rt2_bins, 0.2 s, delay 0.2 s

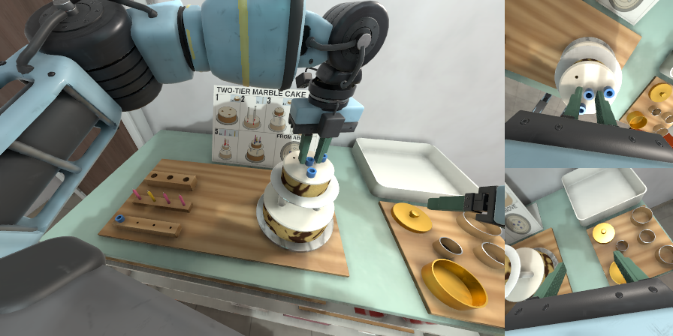R 477 -266 226, 60 0 -80, -1 -100 -1, 88. L 519 5 240, 0 0 -100, 39 -92 1, 25. Base. Head 20 43. Camera 206 28 474, 69 25 -68, 34 -94 0

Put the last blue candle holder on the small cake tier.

0 128 128 128 128 128 128 51 122 156 133 128 128 128 197 128 128 128 128 128
